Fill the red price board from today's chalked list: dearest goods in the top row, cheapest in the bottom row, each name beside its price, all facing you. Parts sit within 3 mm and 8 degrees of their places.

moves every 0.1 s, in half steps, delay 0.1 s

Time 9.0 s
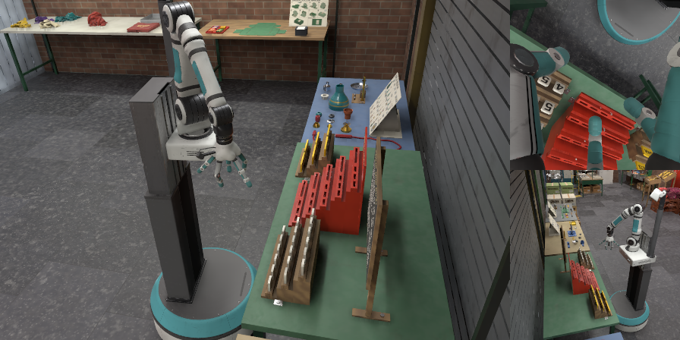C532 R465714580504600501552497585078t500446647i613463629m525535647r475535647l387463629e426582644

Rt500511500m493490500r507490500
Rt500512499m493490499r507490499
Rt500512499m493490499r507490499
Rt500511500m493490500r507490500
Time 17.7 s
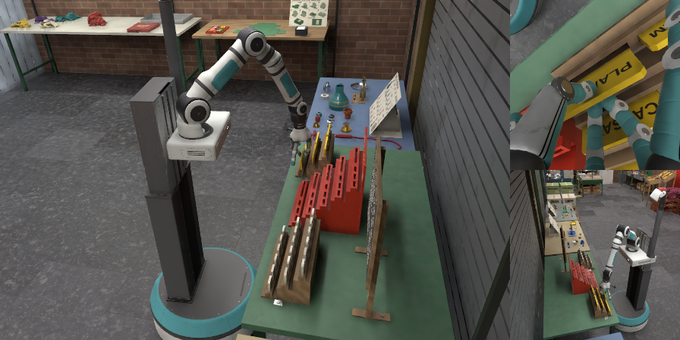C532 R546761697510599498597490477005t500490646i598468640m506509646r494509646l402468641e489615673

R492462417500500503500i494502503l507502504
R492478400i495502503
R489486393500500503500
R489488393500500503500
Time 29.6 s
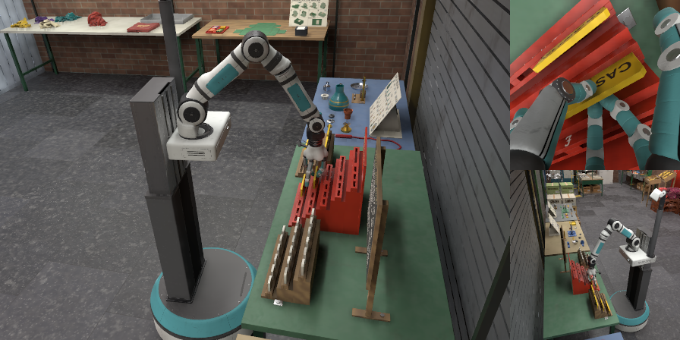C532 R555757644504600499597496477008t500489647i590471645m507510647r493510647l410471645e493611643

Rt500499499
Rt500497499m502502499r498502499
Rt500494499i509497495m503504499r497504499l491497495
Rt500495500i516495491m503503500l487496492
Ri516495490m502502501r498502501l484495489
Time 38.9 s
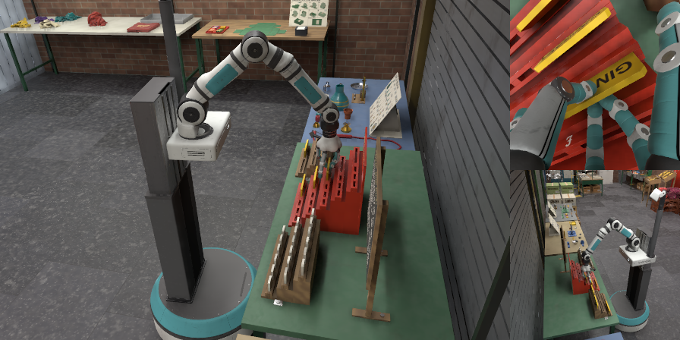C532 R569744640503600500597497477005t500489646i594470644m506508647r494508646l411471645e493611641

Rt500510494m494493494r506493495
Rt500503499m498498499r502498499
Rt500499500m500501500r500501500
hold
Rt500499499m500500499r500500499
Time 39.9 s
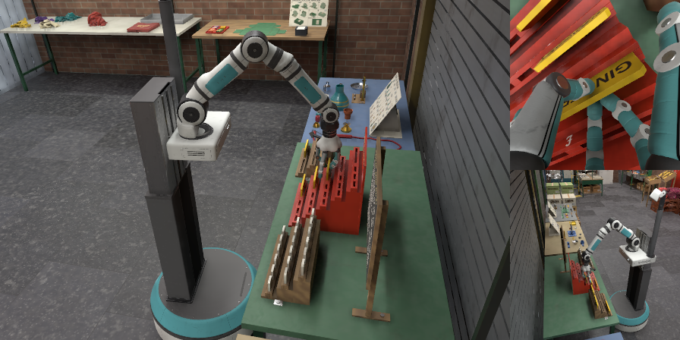C532 R569744640504600500597497477013t500485646i594469643m509511646r491511646l410470644e493611641

R497496498i512496491l486496491
R497484498i508497493
R497470500l494498495
R496460505l496498496
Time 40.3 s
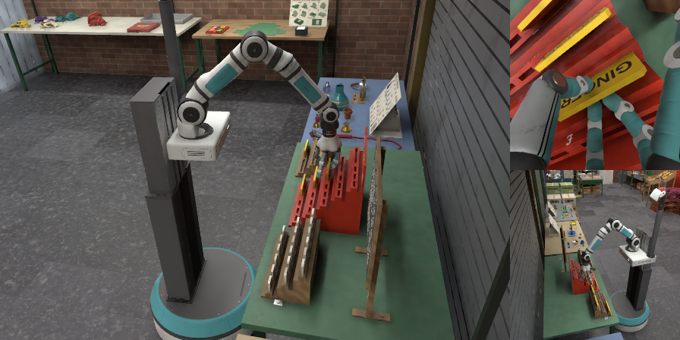C532 R569743640504600500597497478018t500483646i610464632m510514647r490514647l392465633e492610641

R494458515i503499497l497499497
R490468545t500500501
R486482577
R482494596498500499500l499500499
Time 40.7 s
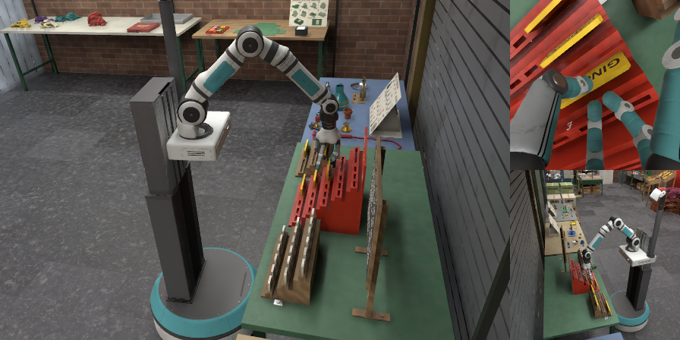C532 R568735645504600500597496477019t500483646i610464631m510514647r490514647l388464630e488606643

R481500603500500497500i503499497
R480502605
R481502603501500498500
R481502603500500497500
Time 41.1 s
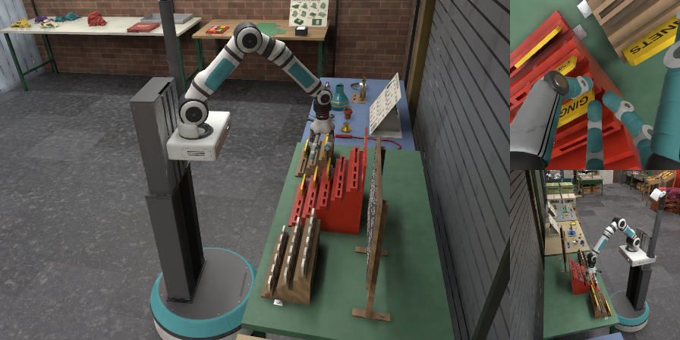C532 R564735667505600500597495477019t500483647i611464631m510514647r490514647l387464629e486605652

R480502605
R480502605500500497500
R480504605
R480504605501500498500
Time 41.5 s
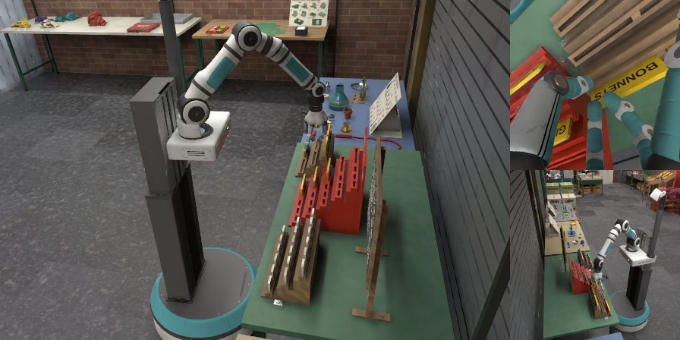C532 R561736690507600498597493477019t500483647i612464630m510514647r490514647l387463629e485607663

R481506603502502497500
R481516600500500497500
R481526597500500497500
R483544591
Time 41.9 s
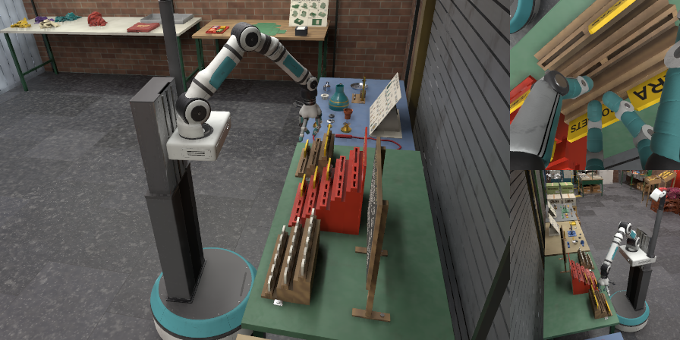C532 R557739712508600498597491477019t500483647i612464630m510514647r490514647l387463629e484611674

R485560578501500498500
R489578556
R491582536500500497500
R494574518
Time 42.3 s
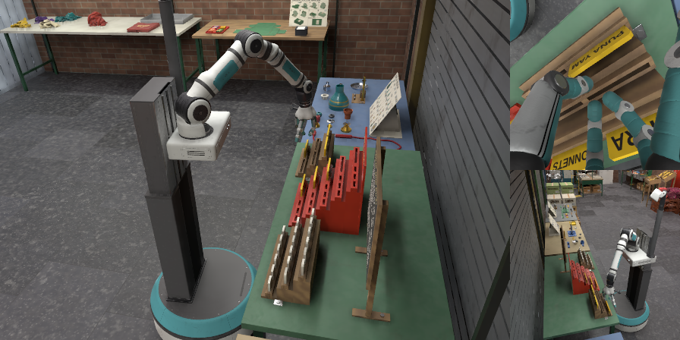C532 R555751729509600497597491477019t500483647i612464630m510514647r490514647l387463629e487622685

R495558506
R498540499
R498526499
R498522499
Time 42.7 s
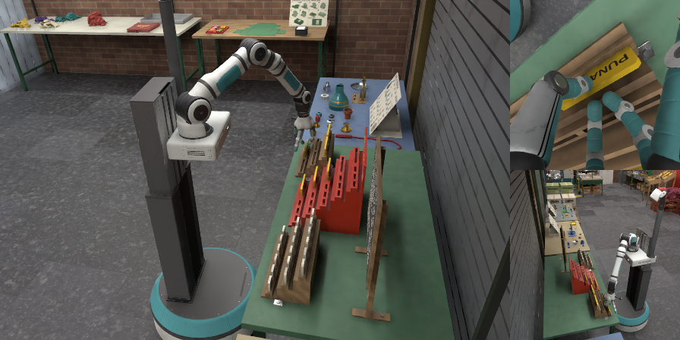C532 R554765732510599497597490477019t500483647i612464630m510514647r490514647l387463629e490631689

R497520498
hold
R498502499501500498500
R498498499
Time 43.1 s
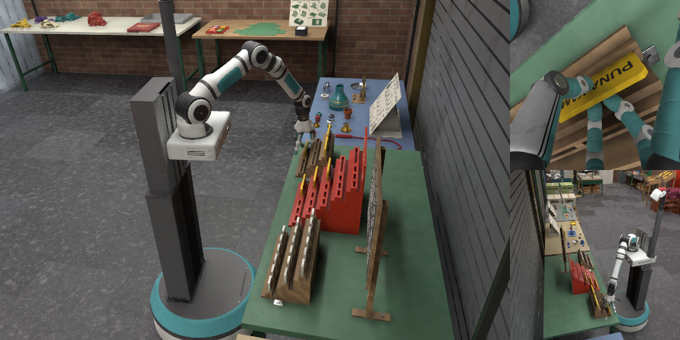C532 R554769732510599497597490477019t500483647i612464630m510514647r490514647l387463629e491633690

hold
Rt500503500i501500499m498498500r502498500
Rt500506500m497496500r503496500
Rm497496500r503496500
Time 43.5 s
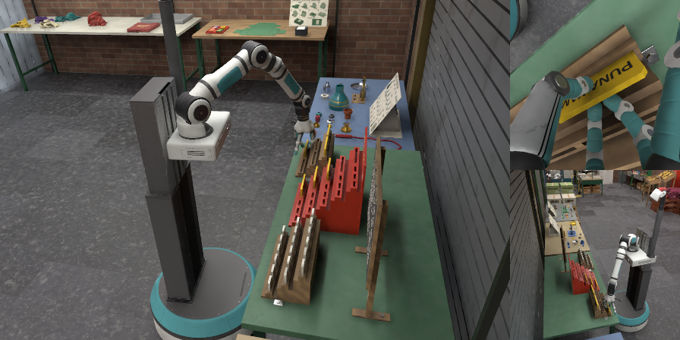C532 R554769732510599497597489477016t500484647i611464631m510513647r490513647l387463629e491633690

Rt500506500m496495500r503496500
Rt500506500m496495500r503495500
Rt500502499m499499499r501498499
Rt500507496i501500499m496495496r504495496l502500502
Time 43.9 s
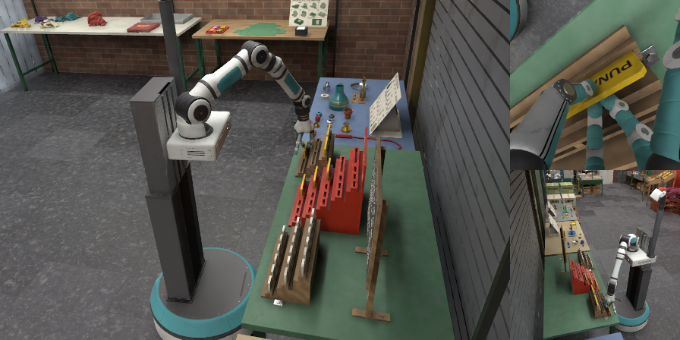C532 R554769732511599497597489477008t500489648i610464631m507510648r492510648l387463629e491633690

Rt500512491i498501501m494491492r507491492l505501504
R498494499t500515490i495501504m492488491r508489491l506502505
R498482499i494502505r508490492l506502505
R498470499i496501503l506502505
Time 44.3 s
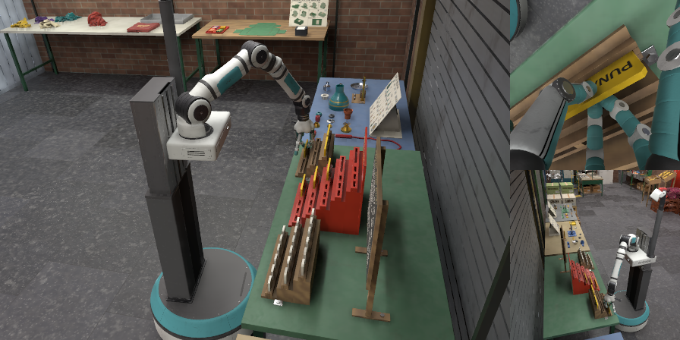C532 R554769732510599497597489477005t500490646i605466636m506509646r493509646l392465633e491633690

R498462496i497501502m493489493l506502505
R498450496l506502504
R500430493l506502504
R503412485i501500499r507490493l506502504
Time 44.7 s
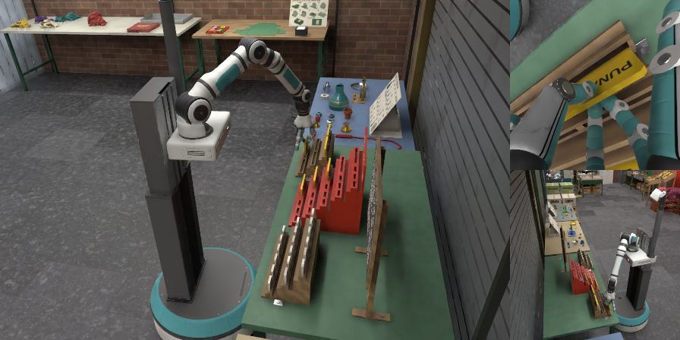C532 R554760732511599497597489477005t500490646i598468641m507509646r494509646l399467638e489628688

R507404470500500503500l507502504
R510402455l507502504
R515410439l506502503
R520422423l505502503
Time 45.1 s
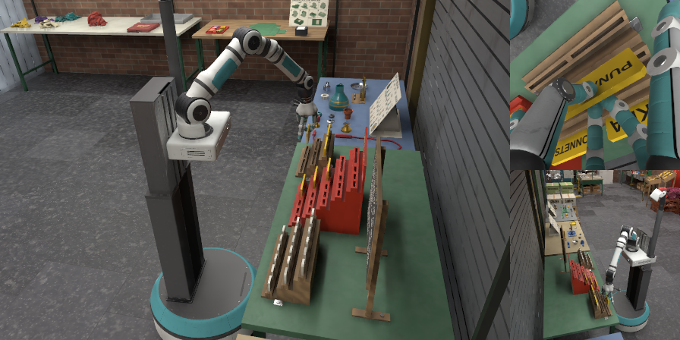C532 R556740725510600498597490477005t500490646i595469643m507509647r494509646l407469643e485616681

R523438411500500503500
R527452406
R529464400500500503500
R529472397
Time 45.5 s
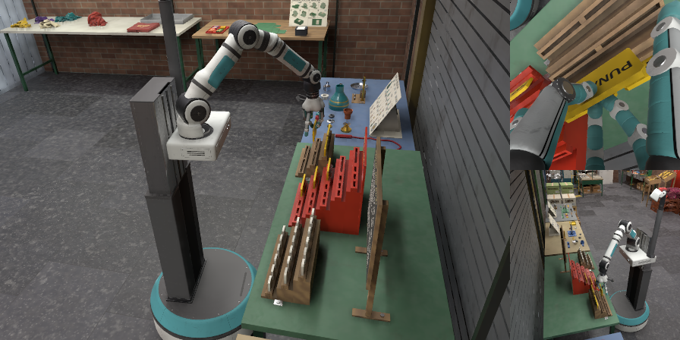C532 R562728706508600499597492477005t500490646i595469643m507509647r494509646l410471645e482607670

R528480394
R528484394499500502500
R529482392
R529482392500500503500
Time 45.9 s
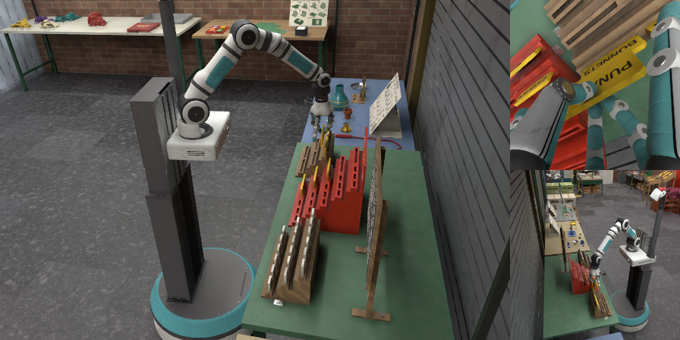C532 R569724683507600499597493477005t500490646i595469643m507509647r494509646l411471645e483604660

R528482394
R528484394
R529484392
R530484395
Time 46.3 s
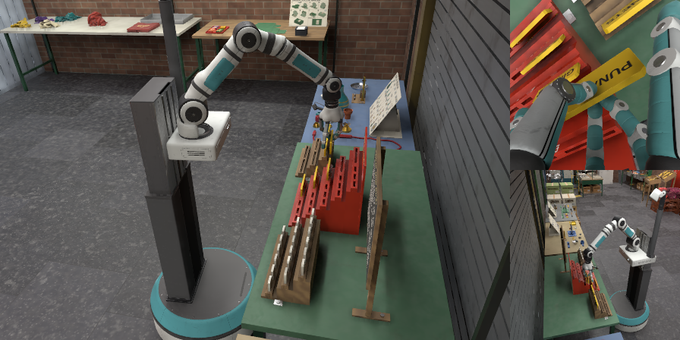C532 R575721661506600500597494477005t500490646i595469643m507509647r494509646l411471645e485604650

R526488400499500502500
R523494411
R517508436
R508520462
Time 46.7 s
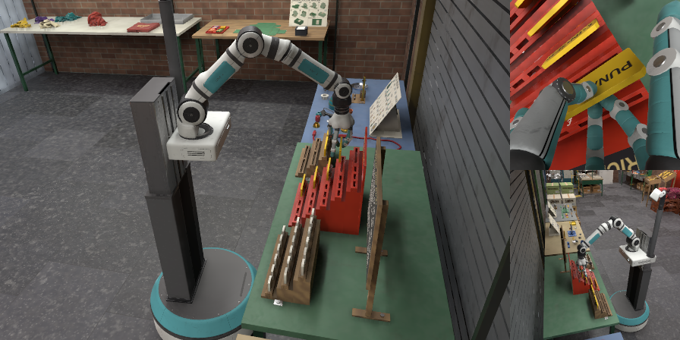C532 R581720641505600500597495477005t500490646i595469643m507509647r494509646l411471645e489607642

R503522482
R498518493
R497510498
hold
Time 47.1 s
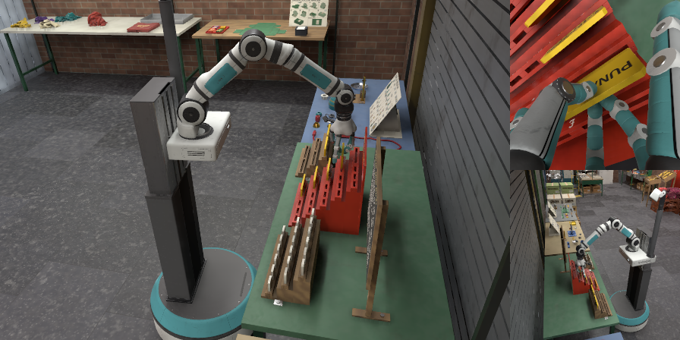C532 R582725637505600499597495477005t500490646i595469643m507509647r494509646l411471645e491609640

Rr506490493
hold
hold
R498502499503502500500
R498506499
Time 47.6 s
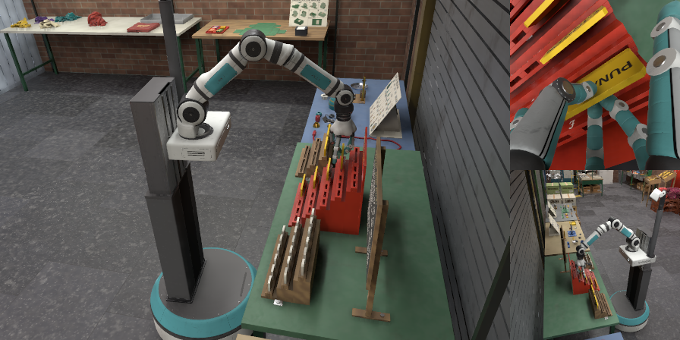C532 R582725637505600499597495477005t500490646i595469643m506509646r493509646l411471645e491609640

R497510498
R496510499
R497510500
R498508499
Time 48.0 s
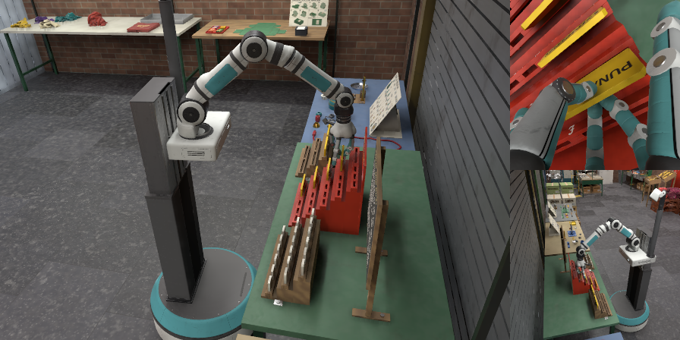C532 R582727637505600500597495476005t500490646i595469643m506509646r493509646l411471645e492610639

R498508499
R497508498
R498510499
R497512500
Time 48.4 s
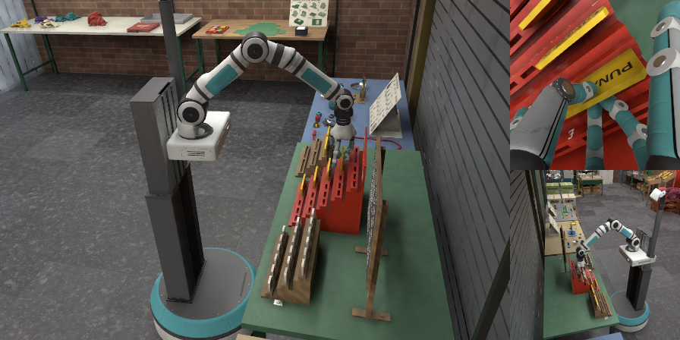C532 R582729637505600500597495476005t500490646i595469643m506509646r493509646l411471645e493611639

R498514503
R498512503
hold
R499502502
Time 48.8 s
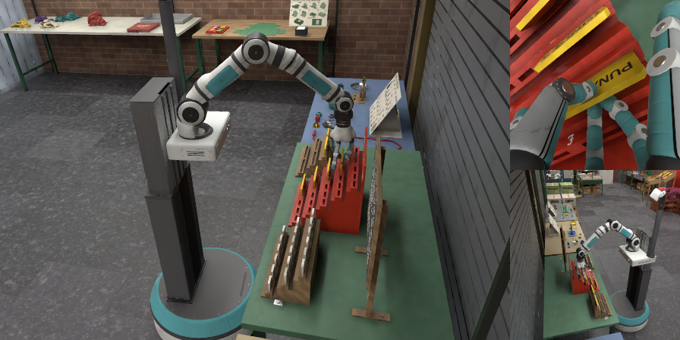C532 R582732637505600500597495476005t500490646i595469643m506509647r493509646l411471645e494612639

hold
hold
hold
Rt500511494i504498497m495490494r506492495
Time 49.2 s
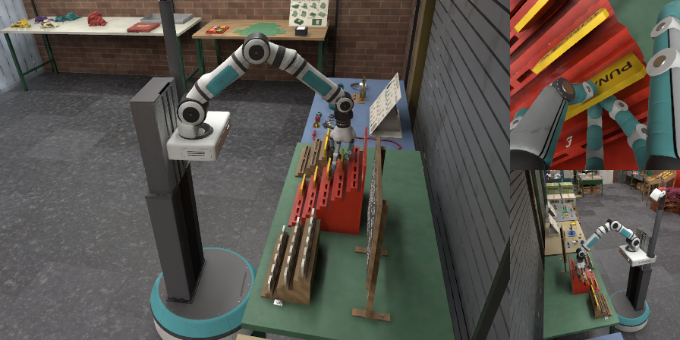C532 R582732637505600500597495476005t500490646i595469643m506509647r493509646l411471645e494613639

Rt500504498i502499499m498496498r502497498
Rt500499500i501500500m500501500r500501500
Rm500501500
Rt500500499r499501499
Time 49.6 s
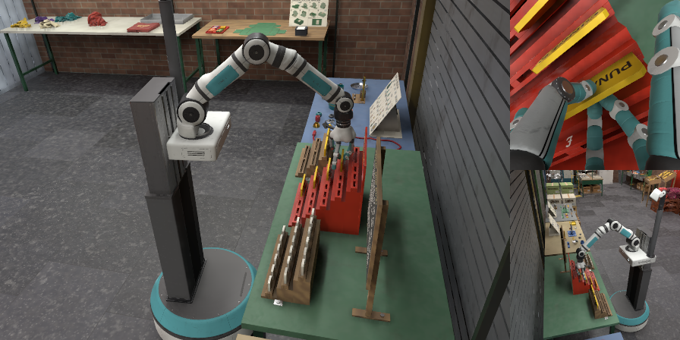C532 R582732637505600500597495476008t500488647i595469644m507510647r492510646l411471645e494612639

R497498498t500500499m501501499r499501499
Rt500497500i504498497m502502500r498502500l496499498
Rt500494500i507497495m504504500r498503501l490497495
Ri509497494l487496492
Rt500497500i513496491m502502500l484495489
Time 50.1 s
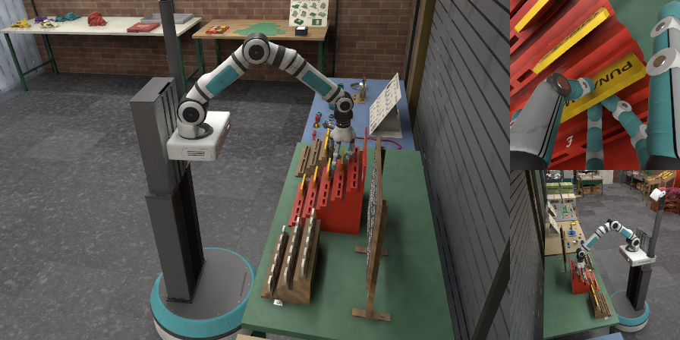C532 R582732637505600500597495476016t500484647i595469643m509513647r490513646l404469642e494612639

R498496499i510497493l487496490
R498486499i511496491l490497492
R498472499l494498495
R496462502i507498494
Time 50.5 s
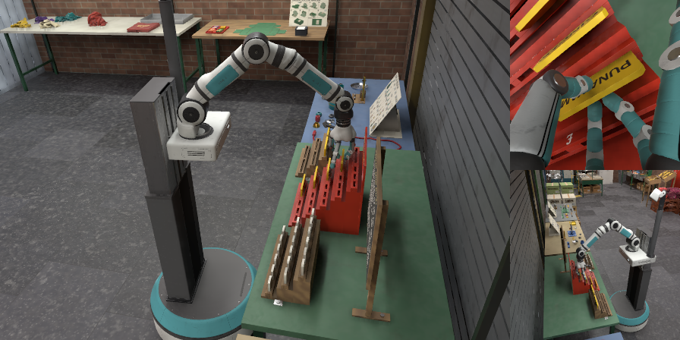C532 R582730637505600500597495476019t500482647i608465634m510514647r490514647l390464632e494612639

R495458511
R490468537
R485482568
R483496591500500497500
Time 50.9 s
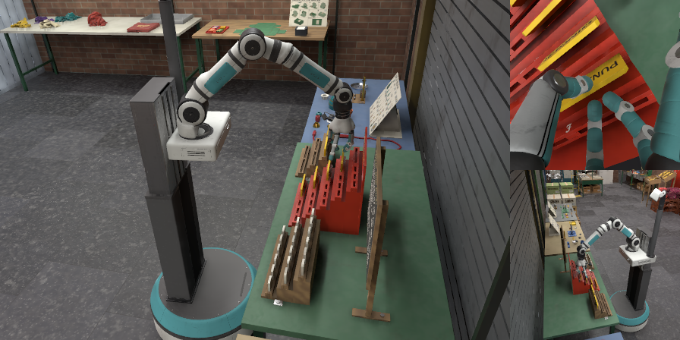C532 R581723643505600500597495476019t500482647i612464630m510514647r490514647l388464630e491609641

R480504602498500496500
R479506603
R481506603500498497500
R480510602500500497500
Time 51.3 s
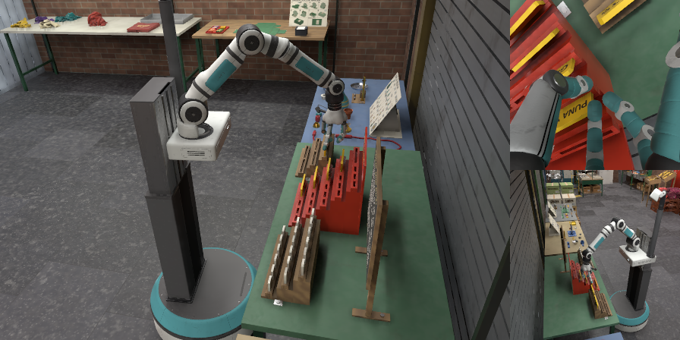C532 R578724665507600499597493476019t500482647i612464630m510514647r490514647l388464630e488607650

R480514602500500497500
R481528593500500497500
R484546580500500497500
R488556551500500497500
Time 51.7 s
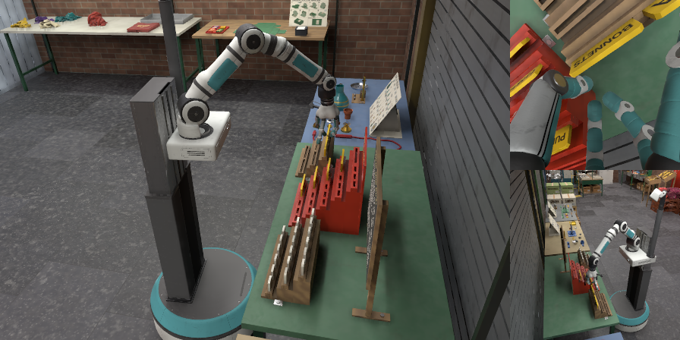C532 R574730686509600497597491476019t500482647i612464630m510514647r490514647l388464630e488609660

R493554522
R496542505
R497528500
R497522500
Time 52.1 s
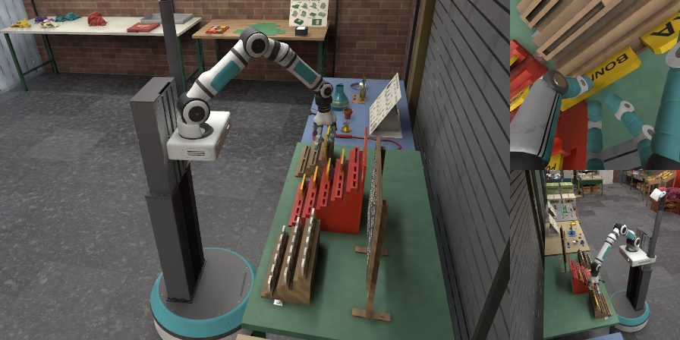C532 R573740691510599497597490476019t500482647i612464630m510514647r490514647l388464630e491614665

R497520498
R498512499
hold
hold
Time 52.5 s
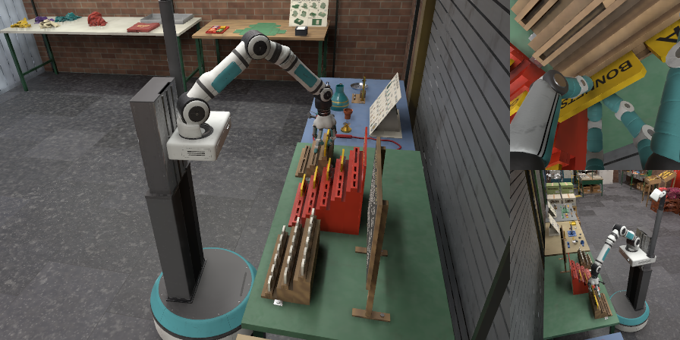C532 R573744692510599497597490476019t500482647i612464630m510514647r490514647l388464630e493616666

R497498498
Rt500502500m499498500r501499500
Rt500505500m497496500r503496500
Rt500505500m497496500
Rt500505500m496495500r503496500
Rt500505500m496495500r504495500
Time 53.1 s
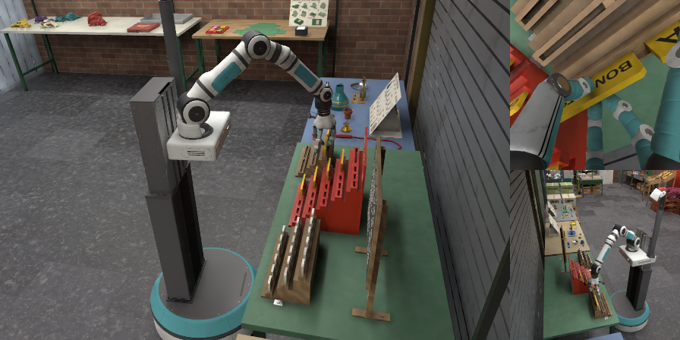C532 R573744692510599497597490476012t500486647i612464630m508511647r492511647l388464630e493616666

Rt500506500m496495500
Rt500503498m498497498r502497498
Rt500508494i499500501m495493494r505494494l501500501
Rt500513491i496501504m492489491r508490491l504501504
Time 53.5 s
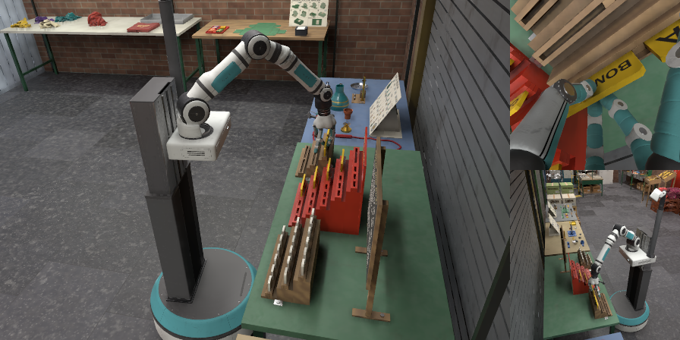C532 R573744692510599497597490476007t500489648i612464630m507509649r493509648l388464630e493616666

Rt500515490i492502506m492489491r508489491l507502506
R498494499t500514491i493502506r508490493l507502506
R497484498i494502505l506502505
R497474498i494502504l506502505
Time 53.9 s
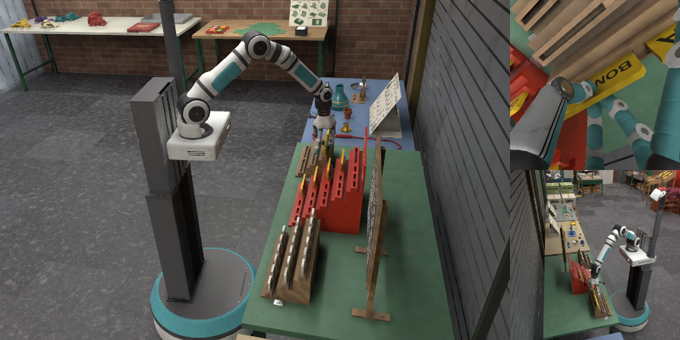C532 R573744692510599497597490476005t500490646i606465635m506508647r494508646l394465635e493616666

R498462499
R500452497
R501436488501500498500i494502504
R505420476500500497500
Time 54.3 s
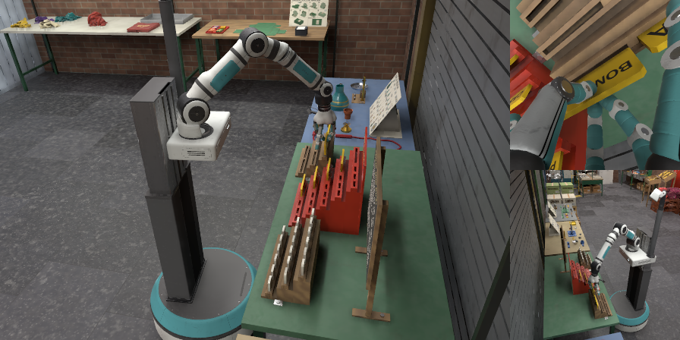C532 R573737692510599497597490477005t500490646i599467640m506508647r494508646l399467639e490613664

R512414454498500496500i493502504l501500501
R519418434498500496500i497501502
R526432417501500496500
R531448406499500494500i499501500
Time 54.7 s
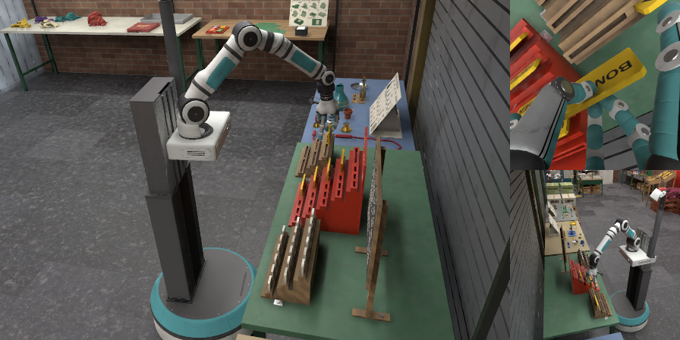C532 R576720683513599497596487477005t500490646i593469644m506508647r494508646l400467640e484605659

R535462399499500494500i500501500
R534470396499500494500
R532474395499500494500t500513492i498500501
R533474398498500493500
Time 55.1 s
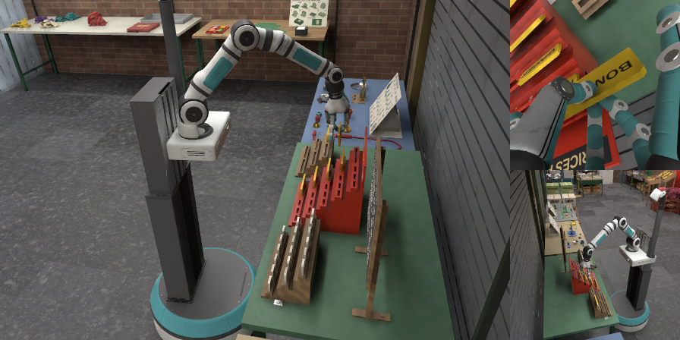C532 R584712662517599497596483477005t500490646i593470644m506508647r494508646l402468641e484603650

R533476400i498500500
R530482408498500496500
R522498427i499501500
R513514452
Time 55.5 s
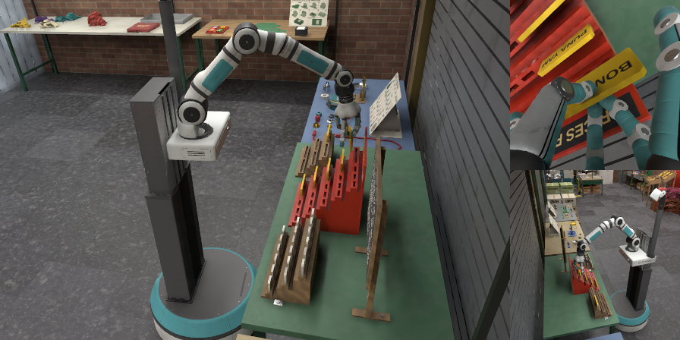C532 R591707641520598496595480477005t500490646i590470644m506508647r494508646l402468641e486604642

R505522476
R500520493
R497512498
hold
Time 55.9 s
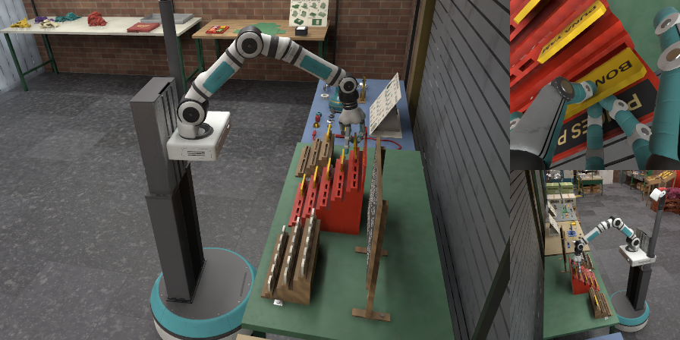C532 R594711635520598496595479477005t500490646i590471645m506508647r494508646l402468641e488606639

R497498498
hold
hold
R498502499498500499500
R497506500
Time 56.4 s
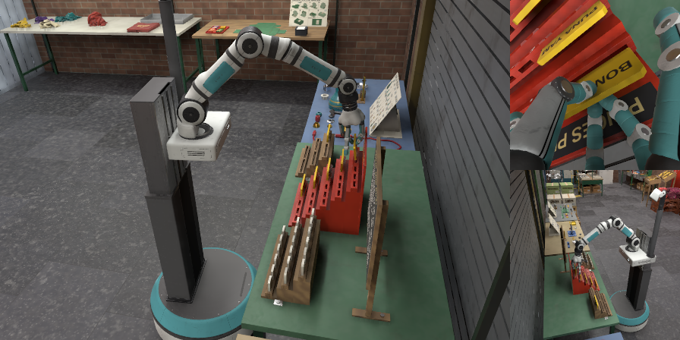C532 R594712635520598496595479477005t500490646i590471645m506508647r494508646l402468641e488607639

R497508500498502499500
R498508499
R497510498
R497510498
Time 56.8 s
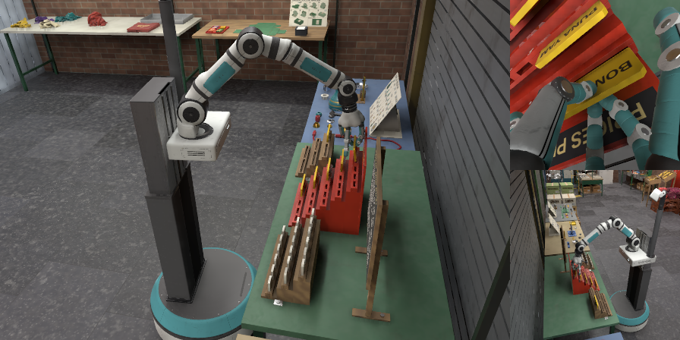C532 R594715635521598494595478477005t500490646i590471645m506508647r494508646l402468641e489607640

R498508496498500496500
R500508497495500489500
R498510499496500482500
R500510500495500479500
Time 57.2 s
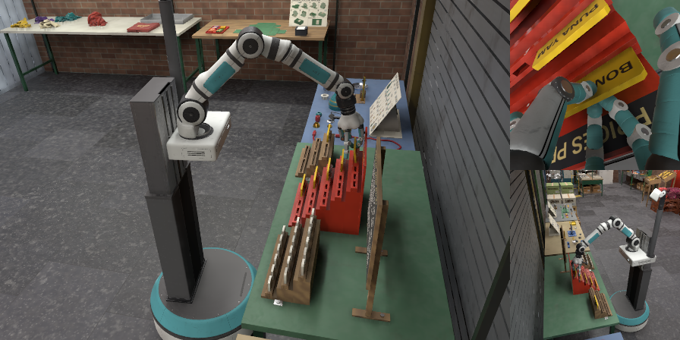C532 R594717634526596492594473477005t500490646i590471645m506508646r493508647l402468641e489607640

R502512501495500479500i499500501m493489493r508489492
R502512501495500479500
R500504497496500485500
Rt500512493m491488491r508488491
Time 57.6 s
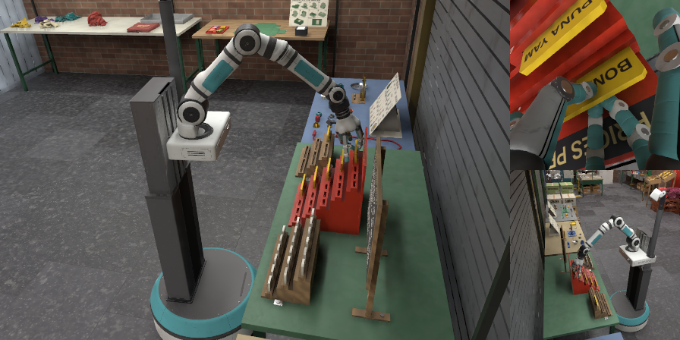C532 R595719635539591489589459478006t500490645i589471645m506509647r494509647l402468641e486604641

R500498497
R498498499501500498500
R498498499
hold
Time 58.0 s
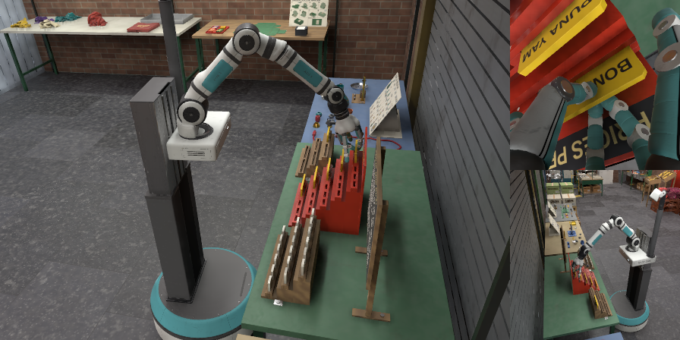C532 R595719635541591489588458478006t500491645i589471645m506510647r494510647l402468641e486604641

Rt500510495m492488492r507488492l499500499
Rt500505498m496495497r503494497l499500500
Rt500500499m500501500r500501500
Rt500499500
Rm500500499r500500499
